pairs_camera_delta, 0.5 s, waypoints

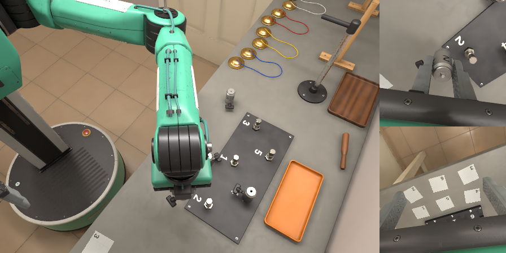R -335 169 430, 0 51 86, 70 -62 36, 110. L -16 141 584, 0 51 86, 100 -7 4, 27. Camera 694, -1 -51 -86

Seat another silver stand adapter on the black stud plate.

R: position x=+0 y=+0 z=+0 | L: position x=+33 y=+5 z=-3 rotation rx=-0.3 ry=+20.2 rz=+34.1 grip=-27
